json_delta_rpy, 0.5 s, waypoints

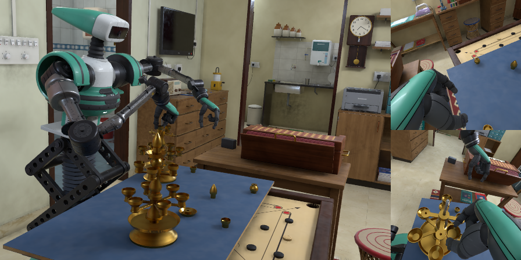R 344 37 279, -34 12 -93, 33 94 0, 13, tips 16 28 124, 15 67 125, 6 45 63, -10 43 56, -22 42 51. L 461 301 253, 0 -36 -93, -100 1 -1, 28, tips 15 -17 124, 15 -77 125, 6 -43 74, -10 -40 66, -21 -39 59. Base. Camera 1031 -1377 581, -35 92 -20, 93 36 6

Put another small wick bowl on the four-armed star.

{"right": {"position": {"x": -13.3, "y": 4.7, "z": -2.7}, "rotation": {"roll": 1.2, "pitch": 0.3, "yaw": 0.0}, "grip": 0.00, "thumb": {"thumb_x": 1.4, "thumb_y": 14.0, "thumb_z": -4.2}, "index": {"index_x": 2.6, "index_y": -13.0, "index_z": -3.2}, "middle": {"middle_x": 0.0, "middle_y": -0.4, "middle_z": 0.3}, "ring": {"ring_x": -0.1, "ring_y": 0.2, "ring_z": -0.1}, "little": {"little_x": 0.4, "little_y": 0.0, "little_z": -0.1}}, "left": {"position": {"x": 0.1, "y": 0.0, "z": 0.0}, "thumb": {"thumb_x": 0.1, "thumb_y": 0.2, "thumb_z": 0.0}, "index": {"index_x": 0.0, "index_y": -0.3, "index_z": 0.0}, "middle": {"middle_x": 0.0, "middle_y": -0.2, "middle_z": -0.2}, "ring": {"ring_x": 0.0, "ring_y": -0.2, "ring_z": -0.1}, "little": {"little_x": 0.2, "little_y": 0.1, "little_z": -0.1}}, "base": {"forward": 0.1, "left": -0.1, "turn_left": 0.0}}
